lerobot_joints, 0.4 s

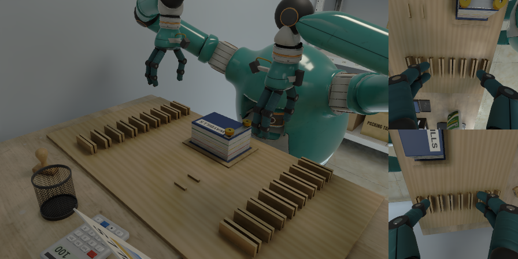R joints 143 83 -74 118 122 -102 70, 395 -199 205, 10 0 -99, 99 1 10, 89, tips 0 -54 146, 12 52 147, -12 53 147. L joints 134 78 -66 116 -56 105 -105, 389 180 195, 0 -1 -100, -100 1 0, 89, tips 0 54 146, 12 -52 147, -12 -53 147. Torso joints 375. Base. Camera 962 488 512, -62 -62 -48, -71 70 2
{"right_j1.pos": 142.7, "right_j2.pos": 82.9, "right_j3.pos": -73.9, "right_j4.pos": 118.5, "right_j5.pos": 121.5, "right_j6.pos": -101.8, "right_j7.pos": 70.4, "right_grip.pos": 71, "right_thumb_x.pos": 0.0, "right_thumb_y.pos": -53.9, "right_thumb_z.pos": 145.8, "right_index_x.pos": 11.5, "right_index_y.pos": 52.4, "right_index_z.pos": 146.6, "right_middle_x.pos": -11.5, "right_middle_y.pos": 52.6, "right_middle_z.pos": 146.8, "left_j1.pos": 134.4, "left_j2.pos": 77.6, "left_j3.pos": -65.8, "left_j4.pos": 115.9, "left_j5.pos": -56.4, "left_j6.pos": 105.3, "left_j7.pos": -105.2, "left_grip.pos": 71, "left_thumb_x.pos": 0.0, "left_thumb_y.pos": 53.9, "left_thumb_z.pos": 145.7, "left_index_x.pos": 11.5, "left_index_y.pos": -52.4, "left_index_z.pos": 147.0, "left_middle_x.pos": -11.5, "left_middle_y.pos": -52.7, "left_middle_z.pos": 146.6, "t1.pos": 375.1, "forward.pos": 0.0, "left.pos": 0.0, "turn_left.pos": 0.0}

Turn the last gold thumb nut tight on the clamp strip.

{"right_j1.pos": 142.6, "right_j2.pos": 82.9, "right_j3.pos": -74.0, "right_j4.pos": 118.5, "right_j5.pos": 121.5, "right_j6.pos": -101.8, "right_j7.pos": 70.3, "right_grip.pos": 71, "right_thumb_x.pos": 0.0, "right_thumb_y.pos": -54.1, "right_thumb_z.pos": 145.8, "right_index_x.pos": 11.5, "right_index_y.pos": 52.8, "right_index_z.pos": 146.6, "right_middle_x.pos": -11.5, "right_middle_y.pos": 52.7, "right_middle_z.pos": 146.4, "left_j1.pos": 134.6, "left_j2.pos": 83.8, "left_j3.pos": -66.7, "left_j4.pos": 114.4, "left_j5.pos": -56.7, "left_j6.pos": 108.0, "left_j7.pos": -99.3, "left_grip.pos": 71, "left_thumb_x.pos": 0.0, "left_thumb_y.pos": 54.0, "left_thumb_z.pos": 145.6, "left_index_x.pos": 11.5, "left_index_y.pos": -52.5, "left_index_z.pos": 146.9, "left_middle_x.pos": -11.5, "left_middle_y.pos": -52.6, "left_middle_z.pos": 146.4, "t1.pos": 375.4, "forward.pos": 0.0, "left.pos": 0.0, "turn_left.pos": 0.0}
